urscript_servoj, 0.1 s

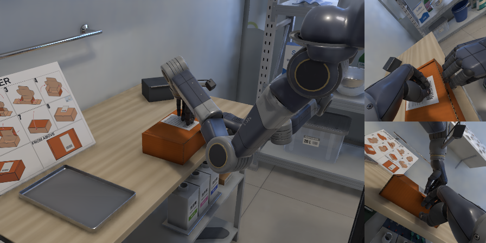R joints 55 24 -135 103 -63 -79 93, 412 -14 810, 67 1 -74, 74 1 67, 14, tips 15 32 124, 21 61 125, 4 62 125, -13 61 122, -28 64 109. L joints 0 38 -24 80 44 -90 -46, 493 -20 848, 1 1 -100, -19 98 0, 2, tips 14 -39 124, 21 -55 125, 4 -56 125, -12 -56 122, -27 -58 109. Torso joints 542. Base. Camera -32 956 1372, 45 -79 -43, -86 -50 2
servoj([0.9609, 0.4273, -2.3547, 1.7896, -1.0983, -1.3851, 1.6253]) # right
rq_move(217) # right
set_thumb([0.015, 0.032, 0.124]) # right
set_index([0.021, 0.061, 0.125]) # right
set_middle([0.004, 0.062, 0.125]) # right
set_ring([-0.013, 0.061, 0.122]) # right
set_little([-0.028, 0.064, 0.109]) # right
servoj([-0.0078, 0.6578, -0.4206, 1.4032, 0.7646, -1.5658, -0.8102]) # left
rq_move(250) # left
set_thumb([0.014, -0.039, 0.124]) # left
set_index([0.021, -0.055, 0.125]) # left
set_middle([0.004, -0.056, 0.125]) # left
set_ring([-0.012, -0.056, 0.122]) # left
set_little([-0.027, -0.058, 0.109]) # left
set_torso([0.542])
set_base([0.000, 0.000, 0.0000])

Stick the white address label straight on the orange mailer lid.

servoj([0.9608, 0.4269, -2.3527, 1.7900, -1.0975, -1.3838, 1.6238]) # right
rq_move(216) # right
set_index([0.021, 0.062, 0.126]) # right
set_ring([-0.013, 0.061, 0.121]) # right
set_little([-0.028, 0.063, 0.109]) # right
servoj([-0.0041, 0.6178, -0.4299, 1.4469, 0.7514, -1.5787, -0.7957]) # left
rq_move(240) # left
set_thumb([0.016, -0.037, 0.125]) # left
set_index([0.021, -0.057, 0.126]) # left
set_middle([0.004, -0.057, 0.126]) # left
set_base([0.000, 0.000, -0.0001])
